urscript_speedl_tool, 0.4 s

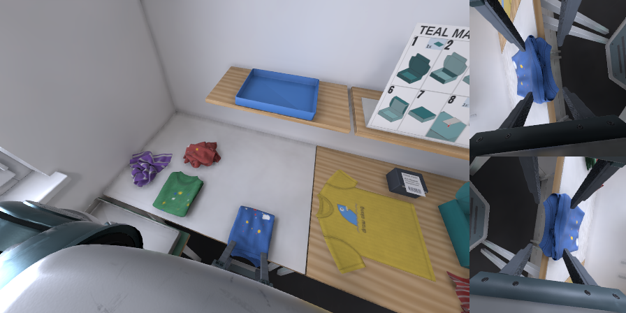R 104 805 79, 14 59 80, 19 -81 56, 79. L -17 804 123, 37 59 72, -19 80 -56, 77. Base. Head 18 52. Camera 1594, 0 79 61, 100 0 0

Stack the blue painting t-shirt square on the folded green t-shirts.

speedl(in_tool([-0.001, 0.010, 0.011, -0.02, 0.00, -0.01]), a=5) # right
rq_move(102) # right
speedl(in_tool([-0.001, -0.006, 0.012, 0.01, 0.00, 0.00]), a=5) # left
rq_move(102) # left
set_base([0.000, 0.000, 0.000])
set_head([0.00, 0.00])
